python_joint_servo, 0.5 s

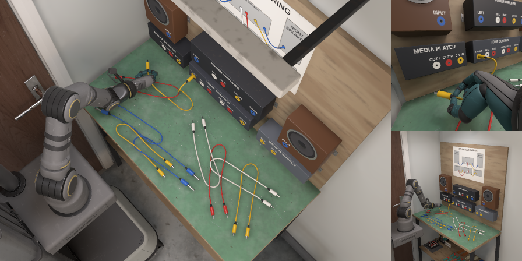R joints -32 32 -7 122 35 -45 49, 558 171 66, 64 51 -57, 69 -71 14, 0, tips 14 28 91, 16 41 92, 6 38 53. Torso joints 538. Base. Camera 93 -588 1593, 26 28 -92, 74 -68 0
arm.servo_j([-0.552, 0.563, -0.113, 2.136, 0.605, -0.779, 0.851])
arm.gripper.move(0.000)
arm.move_thumb(0.014, 0.028, 0.091)
arm.move_index(0.016, 0.041, 0.092)
arm.move_middle(0.006, 0.038, 0.053)
torso.move(0.538)
base.move(0.000, 0.000, 0.000)

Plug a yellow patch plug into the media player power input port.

arm.servo_j([-0.649, 0.530, -0.113, 1.995, 1.403, -0.789, 0.399])
arm.move_thumb(0.017, 0.048, 0.079)
arm.move_index(0.020, 0.024, 0.077)
